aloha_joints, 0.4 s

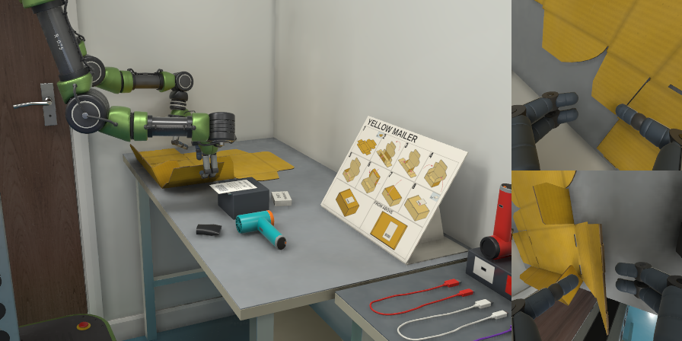R joints 16 8 79 68 -103 81, 498 -172 891, 2 49 -87, -2 -87 -49, 46, tips 0 -32 130, 12 31 131, -12 31 131. L joints 6 21 64 12 -100 15, 621 256 840, 40 3 -91, -84 -39 -38, 47, tips 0 33 130, 12 -31 131, -12 -31 130. Torso joints 732. Base. Camera -80 -1746 1429, 41 86 -31, 90 -43 0
[0.112, 0.374, 1.111, 0.209, -1.741, 0.256, 0.37, 0.000, 0.033, 0.130, 0.012, -0.031, 0.131, -0.012, -0.031, 0.130, 0.288, 0.136, 1.384, 1.186, -1.794, 1.422, 0.37, 0.000, -0.032, 0.130, 0.012, 0.031, 0.131, -0.012, 0.031, 0.131, 0.732, 0.000, 0.000, 0.000]

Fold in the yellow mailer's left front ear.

[0.139, 0.497, 0.852, 0.043, -1.612, -0.046, 0.37, 0.000, 0.033, 0.130, 0.012, -0.031, 0.131, -0.012, -0.031, 0.130, 0.072, 0.039, 1.624, 1.064, -1.637, 1.590, 0.37, 0.000, -0.032, 0.129, 0.012, 0.032, 0.131, -0.012, 0.031, 0.130, 0.732, 0.000, 0.000, 0.000]
